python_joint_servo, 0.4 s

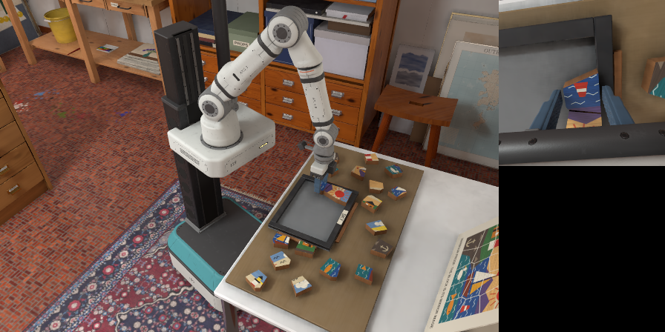R joints -22 35 128 -2 16 8, 436 146 45, 1 -1 -100, -27 96 -1, 52. Torso joints 479. Base. Camera 1089 -761 1078, -58 50 -65, 68 73 -4
arm.servo_j([-0.376, 0.617, 2.239, -0.036, 0.282, 0.137])
arm.gripper.move(0.052)
torso.move(0.479)
base.move(0.000, 0.000, 0.000)

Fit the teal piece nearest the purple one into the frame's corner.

arm.servo_j([-0.331, 0.539, 2.221, -0.027, 0.377, 0.096])
arm.gripper.move(0.065)
